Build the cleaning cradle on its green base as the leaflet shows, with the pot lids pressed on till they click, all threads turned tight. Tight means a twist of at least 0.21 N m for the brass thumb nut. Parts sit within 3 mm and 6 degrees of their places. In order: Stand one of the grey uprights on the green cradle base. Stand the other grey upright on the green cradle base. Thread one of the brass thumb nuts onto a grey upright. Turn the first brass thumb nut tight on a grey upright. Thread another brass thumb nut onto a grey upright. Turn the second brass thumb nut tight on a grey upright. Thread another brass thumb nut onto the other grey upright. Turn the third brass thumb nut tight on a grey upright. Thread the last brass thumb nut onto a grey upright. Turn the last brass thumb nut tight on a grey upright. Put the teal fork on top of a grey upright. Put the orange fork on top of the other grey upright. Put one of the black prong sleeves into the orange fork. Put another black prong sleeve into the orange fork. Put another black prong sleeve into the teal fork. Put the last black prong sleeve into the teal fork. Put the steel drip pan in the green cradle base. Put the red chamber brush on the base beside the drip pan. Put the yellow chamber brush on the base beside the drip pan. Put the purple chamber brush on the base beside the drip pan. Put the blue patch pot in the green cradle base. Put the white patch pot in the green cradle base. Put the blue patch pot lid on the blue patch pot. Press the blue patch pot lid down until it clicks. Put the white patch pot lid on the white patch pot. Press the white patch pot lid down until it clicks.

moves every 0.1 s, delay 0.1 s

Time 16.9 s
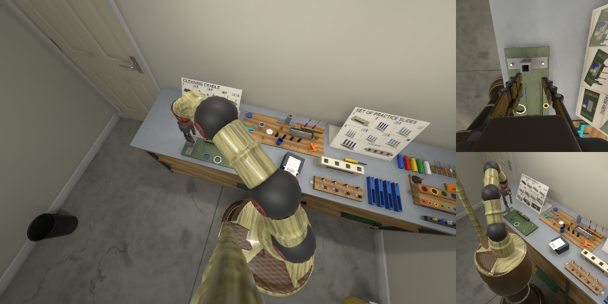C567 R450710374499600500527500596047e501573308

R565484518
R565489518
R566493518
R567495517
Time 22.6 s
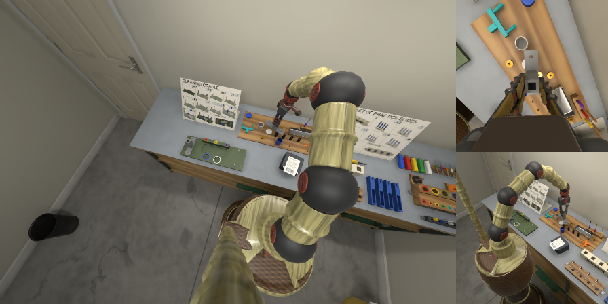C567 R582711396501600501572499570030e568572320

R445494456499525501500
R445494457499525501500
R445494458499526501500
R446494457499526501500
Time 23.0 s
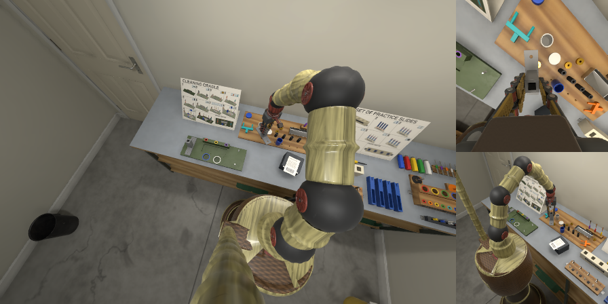C567 R559709379501600501591499541030e556561311

R446494457499525501500
R446494457499525501500
R445495457499526501500
R446497458500525501500
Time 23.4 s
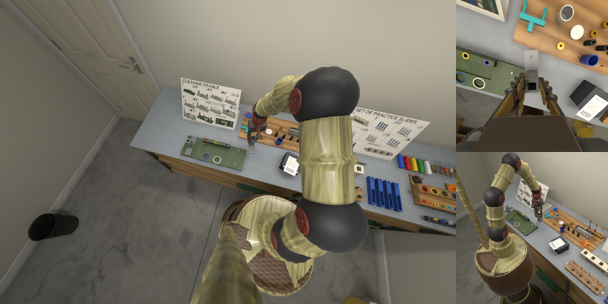C567 R537708362501600500600499506030e545554301

R452504463500522501500
R461513469499518501500
R475520480499512501500
R488523490500506501500
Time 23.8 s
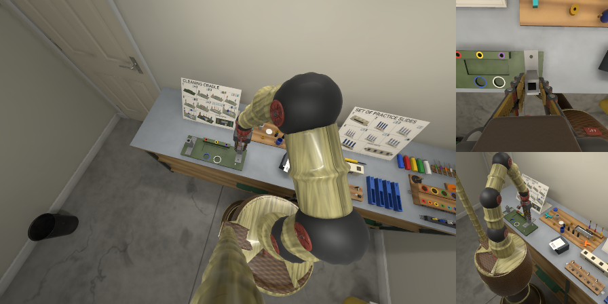C567 R519711349501600500597499477030e535552296

R497520496500503501500
R500513499
R500505499
hold
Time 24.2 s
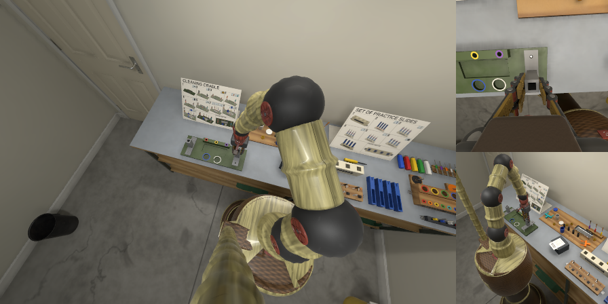C567 R517719347500600500596500473030e532557299

R500498498
hold
hold
hold
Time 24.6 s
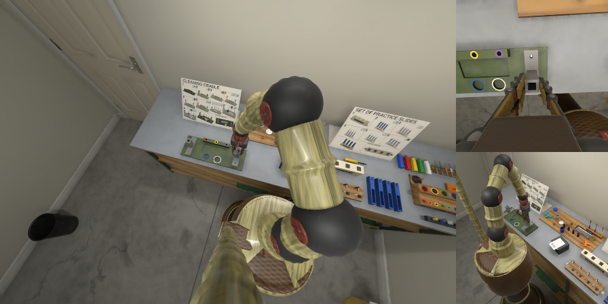C567 R517719347500600500596500473030e532557300

hold
R501498499
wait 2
R501502499
R501507498501499500500
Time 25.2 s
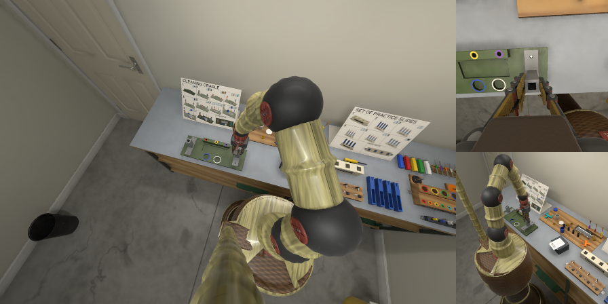C567 R517719347500600500596500473030e532558300

R501511498
R501512498
R501513499
R501513498
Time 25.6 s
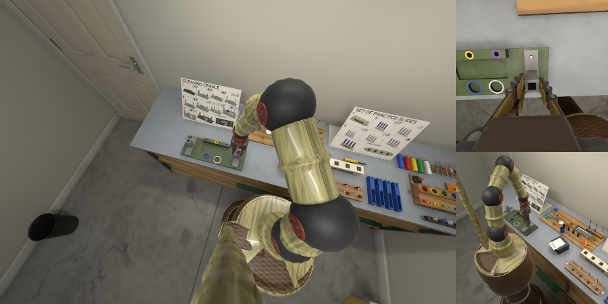C567 R518725347500600501596500474030e531562303

R501508499
hold
hold
R501500499500500500516
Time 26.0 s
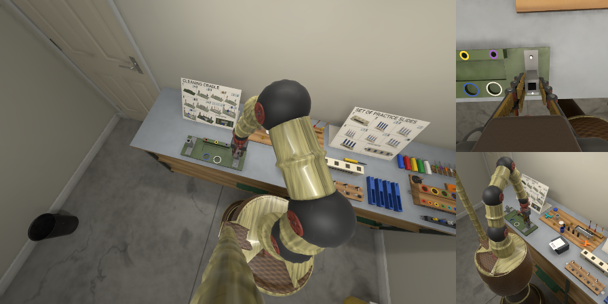C567 R518728347500600501596500474030e530563304

hold
hold
hold
R500498498
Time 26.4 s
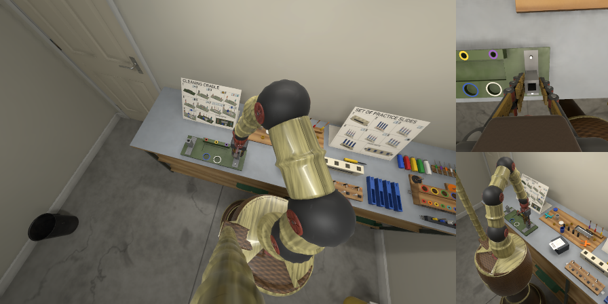C567 R518728347500600501597500474037e530564305

hold
R501495498
R503482500500498500500
R506468504500494500500
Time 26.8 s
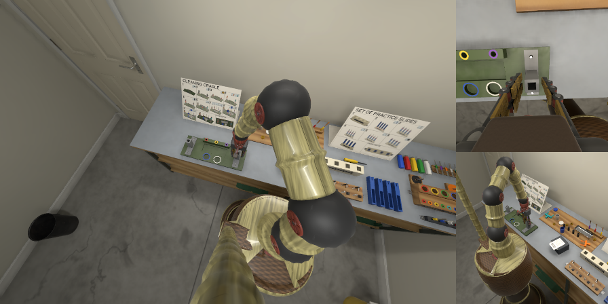C567 R518726347500600500597500475046e531562303

R514460511501486500500
R523463517500478500497
R531473525500469500500
R537485530499462500500
